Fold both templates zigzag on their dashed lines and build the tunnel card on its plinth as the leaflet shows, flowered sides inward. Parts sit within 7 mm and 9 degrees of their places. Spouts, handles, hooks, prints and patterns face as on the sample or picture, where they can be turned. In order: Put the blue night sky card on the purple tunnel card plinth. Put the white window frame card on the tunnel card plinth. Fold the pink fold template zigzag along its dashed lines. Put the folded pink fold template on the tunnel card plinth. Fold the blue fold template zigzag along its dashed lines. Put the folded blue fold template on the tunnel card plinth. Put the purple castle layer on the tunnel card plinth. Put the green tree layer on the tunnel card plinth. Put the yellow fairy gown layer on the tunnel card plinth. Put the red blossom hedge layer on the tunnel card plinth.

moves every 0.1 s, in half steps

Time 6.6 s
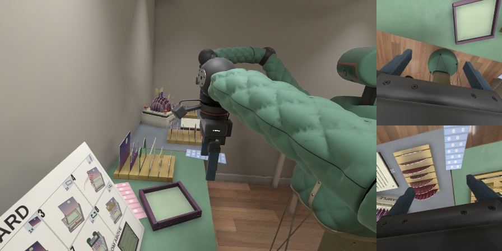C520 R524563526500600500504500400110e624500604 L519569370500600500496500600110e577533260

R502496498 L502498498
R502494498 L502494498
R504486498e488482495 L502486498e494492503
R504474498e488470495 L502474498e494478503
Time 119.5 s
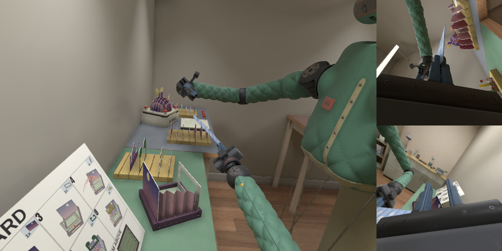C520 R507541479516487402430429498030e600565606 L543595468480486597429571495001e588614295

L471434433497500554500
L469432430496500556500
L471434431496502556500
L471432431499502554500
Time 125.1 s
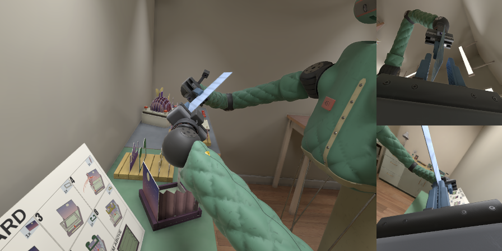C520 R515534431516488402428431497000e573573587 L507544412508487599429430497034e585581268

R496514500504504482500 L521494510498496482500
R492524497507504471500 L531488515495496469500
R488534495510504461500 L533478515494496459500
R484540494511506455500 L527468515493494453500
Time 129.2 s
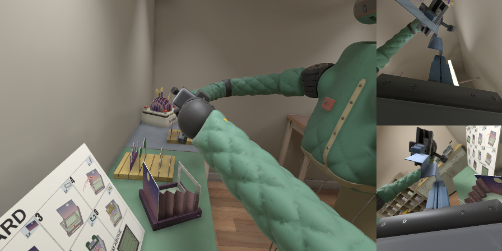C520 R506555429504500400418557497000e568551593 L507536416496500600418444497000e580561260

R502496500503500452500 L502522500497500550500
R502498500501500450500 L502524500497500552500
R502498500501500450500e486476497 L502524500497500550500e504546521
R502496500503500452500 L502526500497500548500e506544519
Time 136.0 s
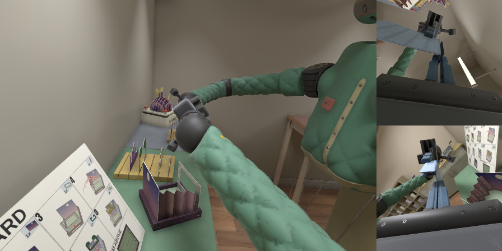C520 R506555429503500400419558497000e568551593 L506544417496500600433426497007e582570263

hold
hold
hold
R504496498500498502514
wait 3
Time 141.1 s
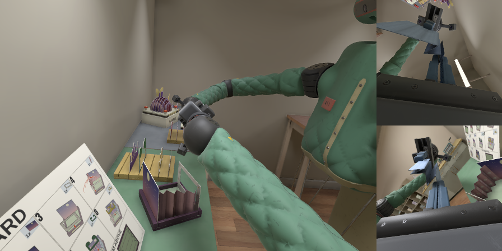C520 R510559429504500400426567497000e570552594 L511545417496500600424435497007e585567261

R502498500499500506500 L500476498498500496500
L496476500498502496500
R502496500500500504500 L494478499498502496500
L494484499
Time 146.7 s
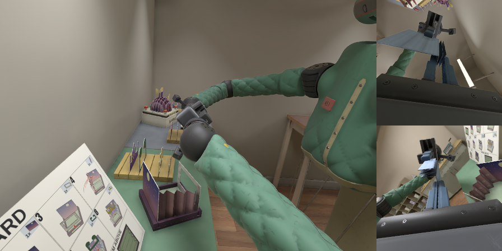C520 R510560429504500400423564497000e570553594 L509549417496500600429430498014e585571262

L500498500
hold
hold
R504496500498500502514
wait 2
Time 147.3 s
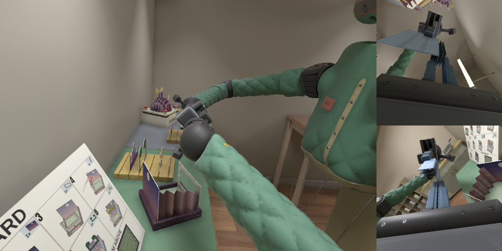C520 R510560429503499400423564497002e571553594 L509549417497501600429430498014e585571262

R504494500500498500500
hold
R502498498
R506504499 L498492500
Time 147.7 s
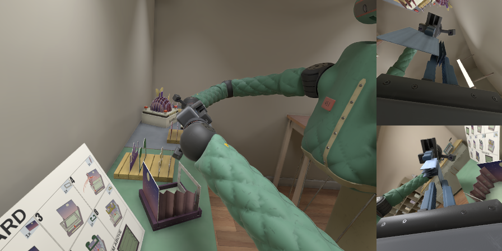C520 R510559429504499400423564496014e570553594 L509549417496501600429430497014e585570262

R514512499 L490482499
R520518502500500498500 L484474498
R522522502 L484472500
R520516500498500498486 L488478501
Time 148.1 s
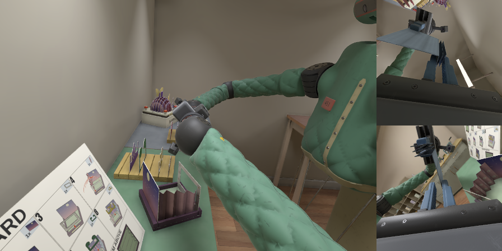C520 R513563429504499400424565497014e572555595 L506545417496501600429430498014e582569263

R512506499
R504500498500500500500
hold
hold
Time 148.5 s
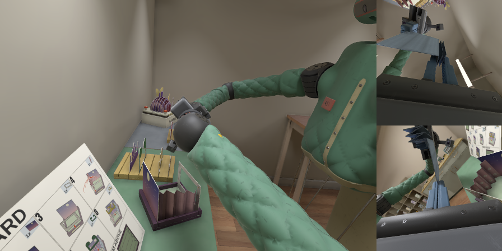C520 R515565429504499400424565496000e573556595 L505544417495501600429430497014e582568263

hold
R502496500500500504500 L502496500498502496500
R502496500499500508500 L500496500499502490500
R502498500499500514500 L500496500500500480500
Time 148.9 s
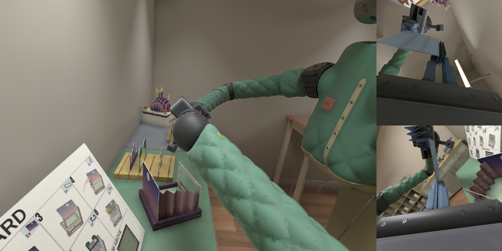C520 R515565429503499400422562496000e573557595 L504544417496501600426433498014e581568263

R504498500500500524500e495506493 L498496500501500468500
R502496500499500534500 L500494498502500458500
R502496500498500538500 L500494498503500454500e488474497
R502498500498500540500 L504498500503500454500
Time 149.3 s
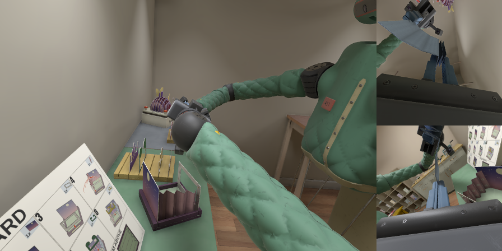C520 R515565429504499400409542496000e574558594 L504543416495501600409459496014e580563261

R502496500498500542500 L508498501501500454500
R502496498496500538500 L512500501500502460500
R502496498497500526500 L516500500501502474500
L518498500
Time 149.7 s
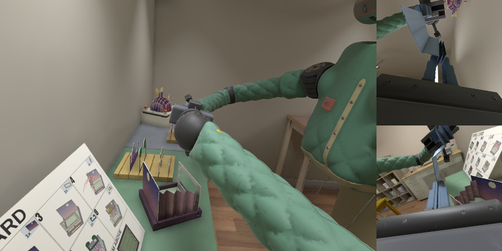C520 R515565429504499400402519496000e575563594 L506544416495501600402482496014e580558259

R502494500499500494500 L522496502499502508500
R502496500500500482500 L522496502498502518500
R502498500500500476500 L522498500500502522500
R502498500500500476500 L522504500500502524500
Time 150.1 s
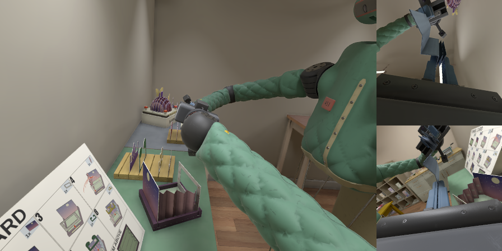C520 R515565429504499400405532496000e575561594 L510544417496501600405469496014e582559259

R502496500500500476500 L522506500498502524500
R502496500500500476500 L518508500498500524500
R502496500501500474500 L516512500497500526500
R502498500501500474500 L514514499497502526500
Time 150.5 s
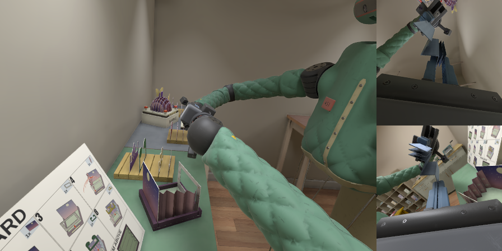C520 R515565429504499400413549496000e574559594 L513546417495501600412452496014e585563258

R502496500501500474500 L512516501497502526500e503524508
R500496500501498474500 L510516501497502526500e503522506
R502496500500498476500 L508516499498502524500e503524508
R502500500502500480500 L506514499498502520500e501524510
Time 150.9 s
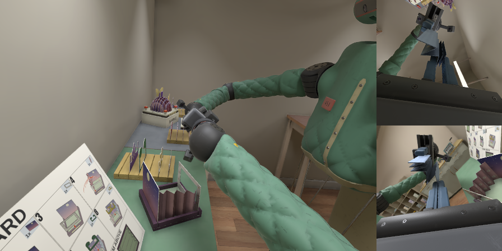C520 R515565429504499400423564496000e573557595 L514550417496501600422438497014e587568259

R502496500501500486500 L504510500499502514500e499518508
L504504500499500508500
R504498500500498498500
hold
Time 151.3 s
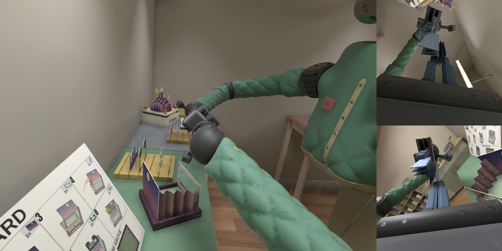C520 R515565429504499400426567496000e573556595 L514551417495501600425434497014e588570259

hold
R502496498500500500500
hold
hold
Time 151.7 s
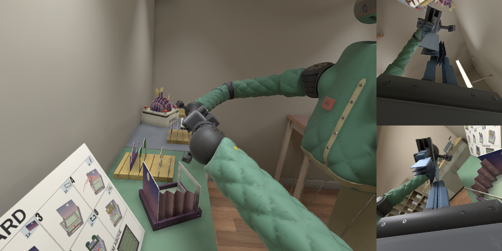C520 R515564429504499400426568497000e573556595 L514551417495501600425434497014e588570259

R502498500
R504498500500498504500 L506496501500502504500
R504498500499498512500 L510492501499502510500
R502498500500500522500 L514488501498502516500
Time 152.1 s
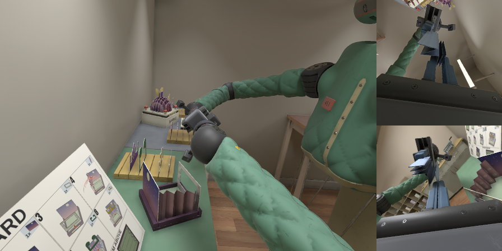C520 R515565429504499400423563496000e573557595 L515550417495501600428430497014e588570259

R502498500499500530500e495512491 L518482502498502524500
R504496498498498536500 L522480502497502528500
R504498498498498538500 L524478500497502530500
R502498498498500538500 L522480500497502530500
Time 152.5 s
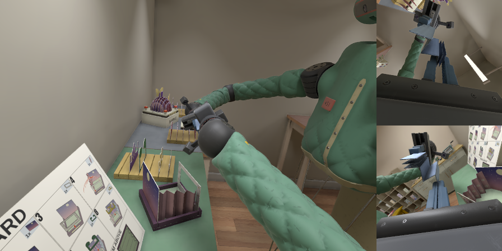C520 R515565429504499400409541496000e574560594 L519546417496501600444417499014e589570259

R502498500499500534500 L518484502497502528500
R502498500500498524500 L514490501500502520500
R502498500500498516500 L510492501501502514510
L508492501498502516500
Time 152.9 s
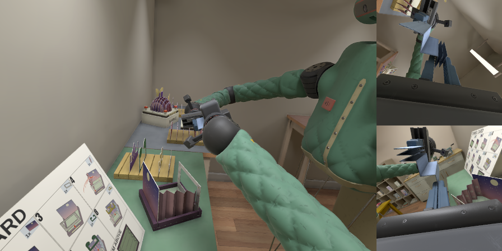C520 R515565429504499400403525496000e575563594 L522545417496501600457410499024e590572259

L508488501498502522500
L506486501499500528497e495512510
L504486500499500532511e495514510
L506486501499500532500e495516512
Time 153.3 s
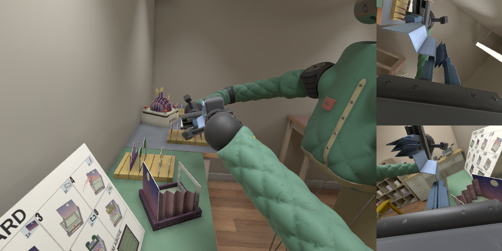C520 R515565429505499400403525495000e575563594 L522542417496501600477403501021e590573260

L506486501499502530526e495518512
L508486501499502528500
L510486499499500528518
L514486499499500528500
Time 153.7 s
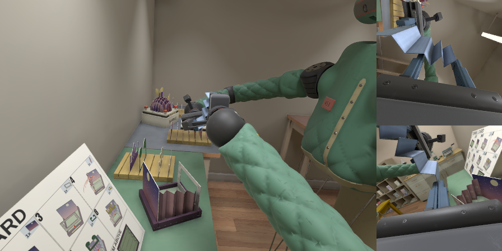C520 R515565429505499400403525495000e575562594 L523540417496501600495400501060e590575261

L516488502499500526513
L514490501500500522500
L510492499499500514513
L502488498501500494500
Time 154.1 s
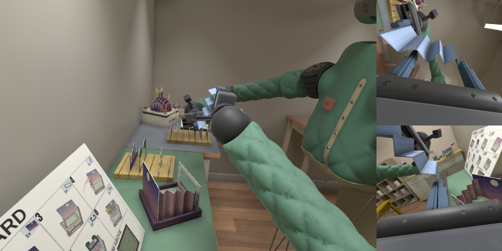C520 R515565429505499400403525495000e575562594 L526538417496501600510401502086e591577261

L496484498501500472503
L488486497501500454500
L484490494502500442500e485466490
L482496494502498436500
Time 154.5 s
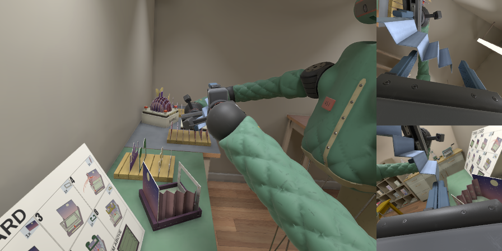C520 R514565429505499400403525495000e575562594 L523536416497501600475403501089e589571259

L482500494503498434500
L488500495502500436500
L494498495504500438485
L500498496503498448500
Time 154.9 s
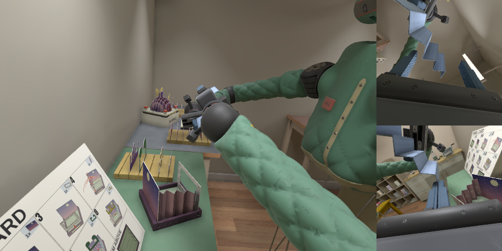C520 R515565429505499400403525495000e575562594 L520537416497501600438422499089e588564257

L502498496502498460500e497478494
L504498496500500478500
hold
hold
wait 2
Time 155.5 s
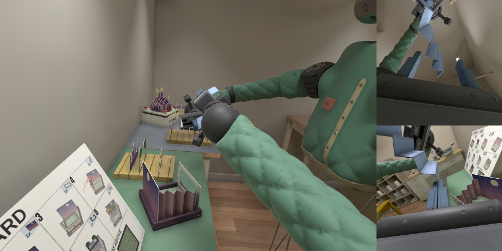C520 R515565429505499400403525495000e575562594 L520537415496501600424435498074e588561256

hold
L508498501500500502491
L512500501500500504480
L512502501499498508500
L508500501499498514468
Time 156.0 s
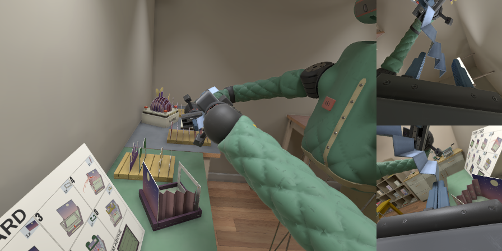C520 R515565429505499400403525495000e575562594 L522538415496501600426433498054e589561255

L506498501500500524500
L504498500499500534483
L502498500498500536500
L502496500499500534500
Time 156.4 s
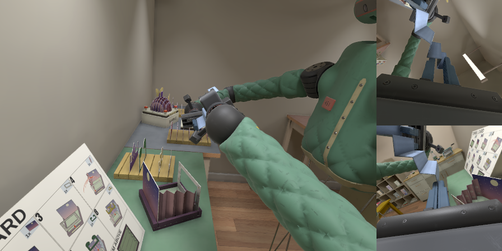C520 R515565429505499400403525495000e575562594 L522538415495501600442418498018e590564256

L504498500500500522500
L504498500
hold
L502498500500500500482
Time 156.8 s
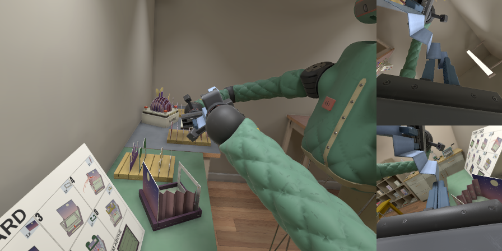C520 R515565429505499400403525495000e575562594 L522538415495501600450413499018e590567257

hold
hold
hold
R502496500500500500514
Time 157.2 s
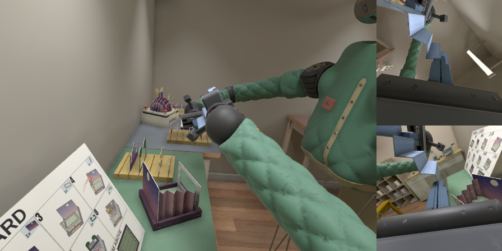C520 R515565429505499400403525495000e575562594 L522538415495501600450413499000e590567257

hold
hold
hold
R504498498500500500518
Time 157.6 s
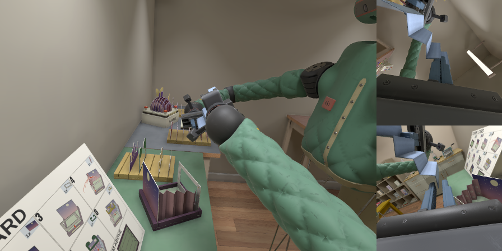C520 R515565429505499400403525495024e575562594 L522538415495501600450413499000e590567257

R506494499500500496500
R508490501501500488521
R510482501500500478500
R514478501501500470522
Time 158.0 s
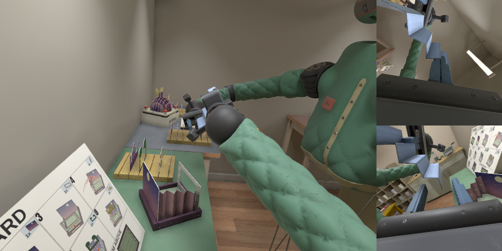C520 R516562429504499400407537495063e575560594 L522538415495501600450413499000e590567257

R514476501501500466500
R514474501501500466519
R514474499502500464500
R512478501502500464500e490470503 L502496500
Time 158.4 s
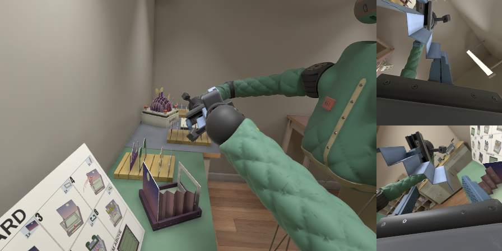C520 R518558429504499400418557496092e574554596 L522538415495501600450413499000e590567257

R506482501502498464500
R500486500501498466500
R500492498502500480500
R502496500501500494503
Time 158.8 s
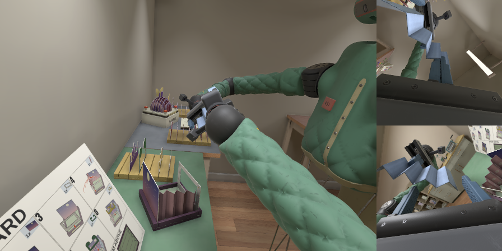C520 R518556429504499400433574496092e573549597 L522538415495501600450413499000e590567257

hold
hold
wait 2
R502496498501500494500
R502494498501500488500
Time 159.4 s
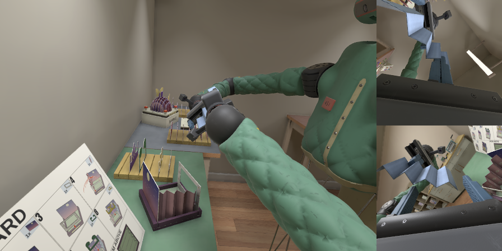C520 R518556430505499400433574496095e573549597 L522538415495501600450413499000e590567257

R502494500501500486497
R504492500501500488500
R508490501501500488500
R512488501501500486500
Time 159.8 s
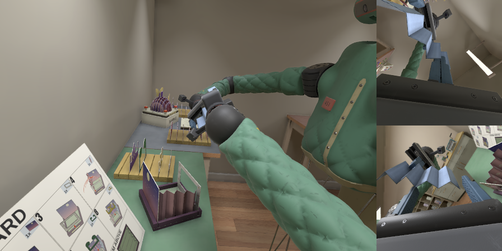C520 R519555430504499400441581497092e573547597 L522538415495501600450413499000e590567257

R508490501501500486500
R502492500502500484493
R496494500501500472500
R494496499502500462491
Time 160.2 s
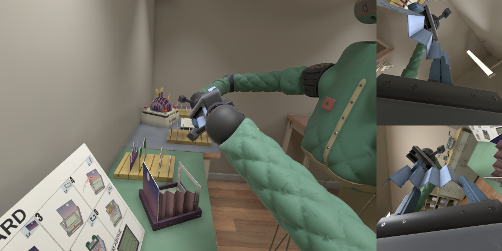C520 R519553430504499400454589497085e572544598 L522538415495501600450413498000e590567257

R498492500
R504486500500500498490
R510484499499500512500
R510484499498500516489
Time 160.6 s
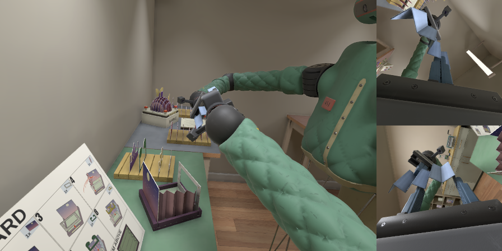C520 R519552430504499400460592497066e572543598 L522538415495501600450413498000e590567257

R508484501500500518500
R506484501500500522488
R504484500497500526500e494502495
R502484500497500532490e494504495
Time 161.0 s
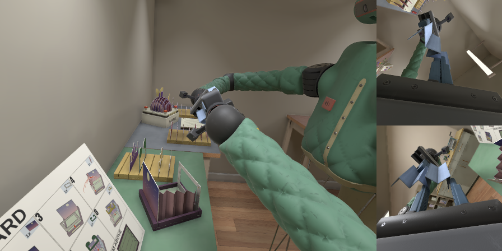C520 R520549430504499400446584497044e572542598 L522538415495501600450413498000e590567257

R502484500499500534488e495514491
R502482500498500536490e497516494
R502482500498500540486
R504482500498500542476
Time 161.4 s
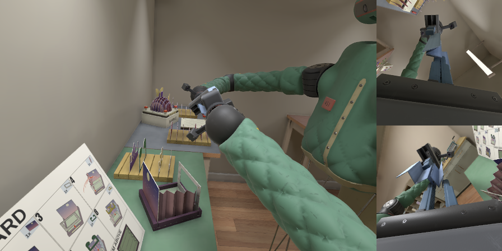C520 R520546430505499400426567496018e573544598 L522537415495501600450413498000e590567257

R504488498497500526500
hold
hold
R502494500
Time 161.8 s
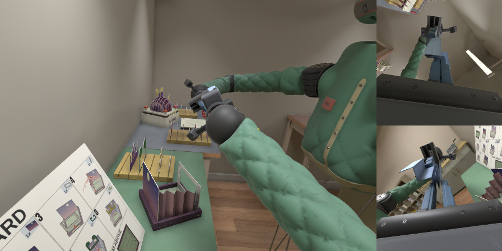C520 R520545430505500400419558496014e573545598 L522537415495500600451413498000e590567257

hold
hold
R502494498498500502500
hold
hold
R502496500
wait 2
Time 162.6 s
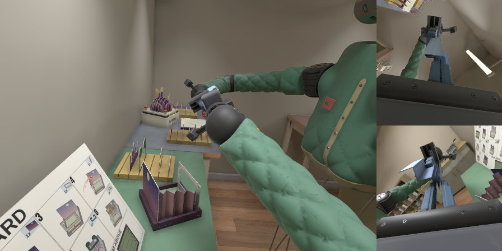C520 R520545430505500400418558496014e573545598 L522537415495500600451413497000e590567257

hold
hold
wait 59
R502498498499500488510
R504504498500500476508
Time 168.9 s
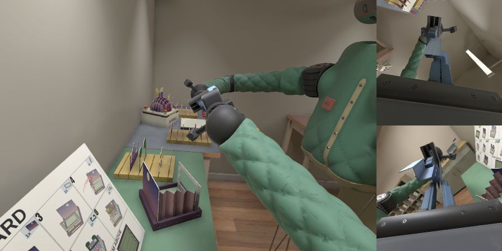C520 R520545430505500400420560496014e573545598 L522537415495500600450413497000e590567257

R502506500501500466500
R500508500502500460512
R500508500502500460500
R504510500502500460525
